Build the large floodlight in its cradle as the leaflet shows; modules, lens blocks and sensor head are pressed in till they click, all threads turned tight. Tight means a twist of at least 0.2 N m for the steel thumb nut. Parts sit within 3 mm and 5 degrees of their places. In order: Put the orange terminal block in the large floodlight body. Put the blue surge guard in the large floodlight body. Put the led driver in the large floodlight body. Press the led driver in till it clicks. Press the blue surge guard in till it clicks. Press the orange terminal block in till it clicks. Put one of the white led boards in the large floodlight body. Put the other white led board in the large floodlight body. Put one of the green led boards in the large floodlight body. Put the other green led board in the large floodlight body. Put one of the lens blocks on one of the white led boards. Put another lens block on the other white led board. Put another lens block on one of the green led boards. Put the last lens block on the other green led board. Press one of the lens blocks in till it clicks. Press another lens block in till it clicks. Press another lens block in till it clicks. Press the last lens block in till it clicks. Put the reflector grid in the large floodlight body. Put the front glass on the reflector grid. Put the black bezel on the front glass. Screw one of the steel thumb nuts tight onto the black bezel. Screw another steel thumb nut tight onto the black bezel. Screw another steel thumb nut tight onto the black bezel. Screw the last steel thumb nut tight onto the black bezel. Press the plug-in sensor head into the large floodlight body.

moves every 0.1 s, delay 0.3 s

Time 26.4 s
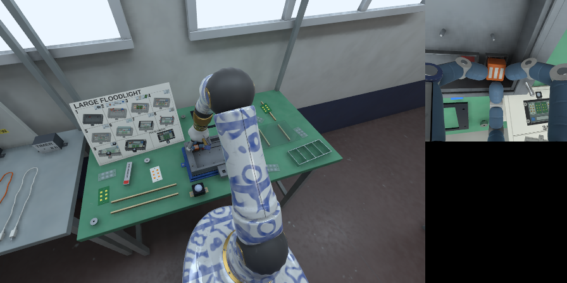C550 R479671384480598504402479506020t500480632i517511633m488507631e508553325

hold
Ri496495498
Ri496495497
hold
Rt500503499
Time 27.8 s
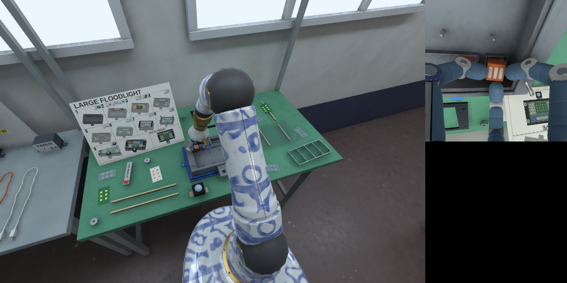C550 R479671384480598505402480506020t500479632i517511633m488507631e508553325

hold
Ri502501501
R500499500i502501501
R500497500
R500495500
R500491500i499499500m497502501
R500486500m496502501
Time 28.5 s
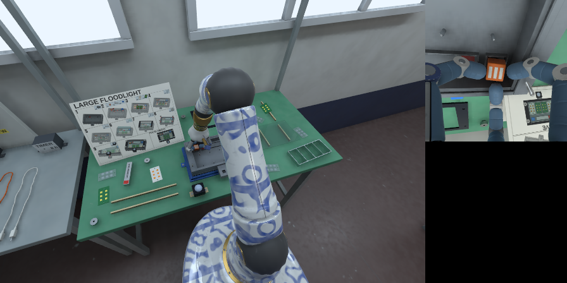C550 R479671384480598505402480506025t500478633i519512633m486508631e508553325

R500485500m496502501
R499491500i499499499
R499496500m499501501
hold
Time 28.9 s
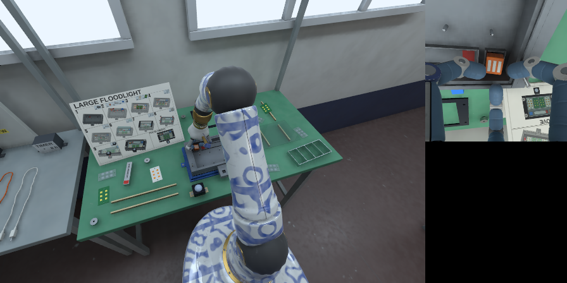C550 R479667384480598505402480506027t500478633i520512633m484509631e508551323

hold
hold
R501495500499503500500t500495500i505502500m495503500
R501490501498507500500t500493500i506503500m493504500
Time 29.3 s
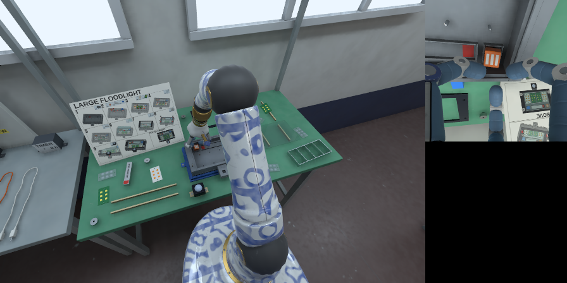C550 R479665384480598505402480506028t500478633i519511632m482511633e509550322

R501489503497516500500
R501491505495525501500
R502493508494533501500
R503496510493538500500
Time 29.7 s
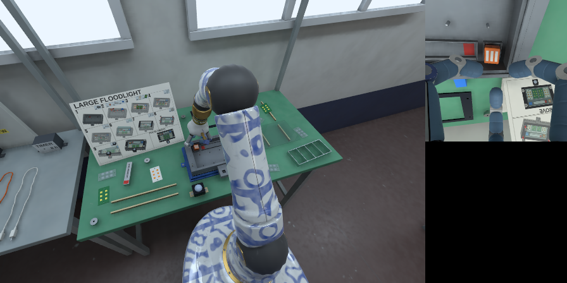C550 R479662384480598504403480514038t500473633i523513632m477513633e508549321

R503498510492540500500
R503499509492540500500
R503499509493541500500
R502500509494541500500
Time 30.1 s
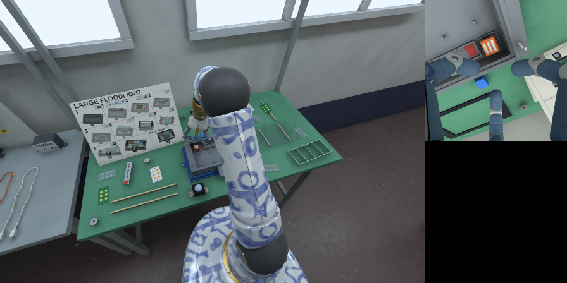C550 R480660388483598504423484562042t500471633i525514632m475515633e505550320

R502501508494541500500e484509501
R502501508494541500500e483510502
R502501508494540500500
R503501508495541500500
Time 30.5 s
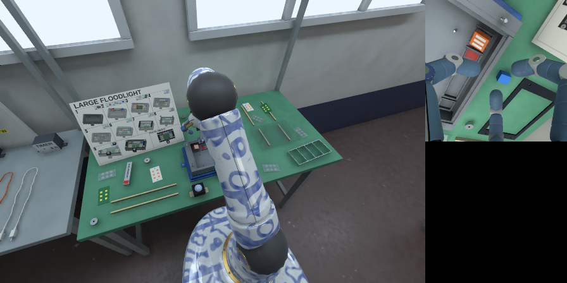C550 R481660392486599503475493597042t500471633i525514632m475515633e499553321

R502502507495541500500
R502502507495541500500
R502502507496541499500
R502502507496541499500
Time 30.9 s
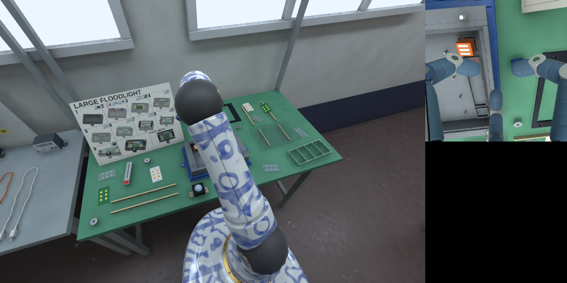C550 R482660395488599502536502593042t500471633i525514632m475515633e493557322

R501501507496541499500
R502502508496541499500e486514503
R502502508497541499500e486515503
R502502508498541499500e489514503
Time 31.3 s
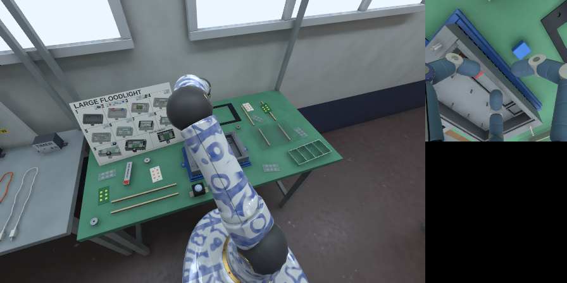C550 R483661398492600502584506554042t500471633i525514632m475515633e488562324

R502503507498541499500e490514503
R503503508498542499500e491515505
R503503508498542499500e492515505
R502503508498541499500e493516506
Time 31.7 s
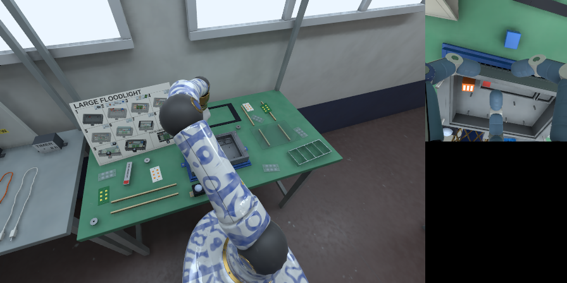C550 R484662402495600501600505494042t500471633i525514632m475515633e482568325

R502504509499539499500e494516506
R502505509500535499500e495515506
R503505507500530499500
R502506506500525499500
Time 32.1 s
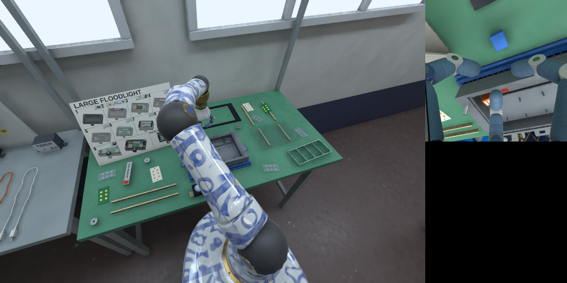C550 R486664405498600500578502437042t500471633i525514632m475515633e479575328

R501506504500518500500
R500506502500511500500
R501504500500505500500
hold
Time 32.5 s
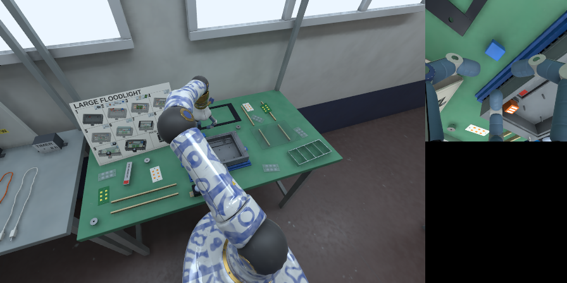C550 R487667408500600500544500410042t500471633i525514632m475515633e477581330

R500500500500500500500
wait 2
R501508500
R501517501
R501524501
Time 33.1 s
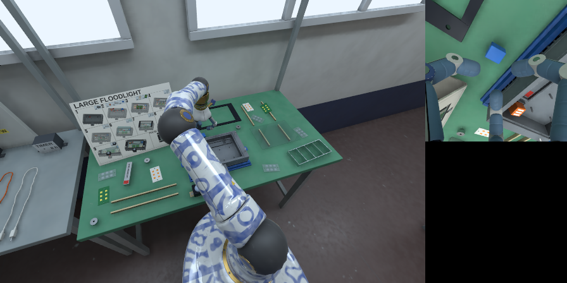C550 R487668409500600500538500407042t500471633i525514632m475515633e477582331

R501526501500501500500
R501522501
R501515501
R500507500
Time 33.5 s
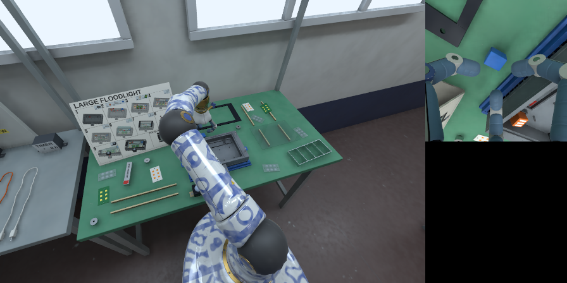C550 R487674409500600500538500407042t500471633i525514632m475515633e477586332

hold
hold
hold
Rt500506500i496498500m504497500
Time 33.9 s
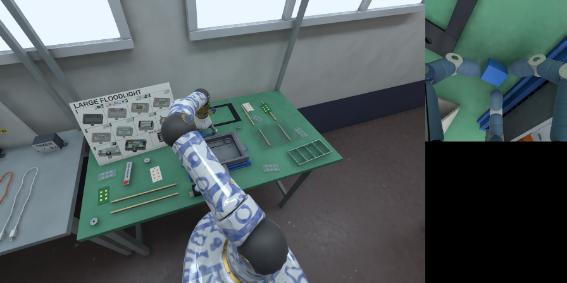C550 R487682409500600500537500407042t500471633i525514632m475515633e477589334

hold
Ri496498500m504497500
Rt500503500i496497500m505498500
Rt500502500i496497500m505498500
Rt500503500i496498500m505498500
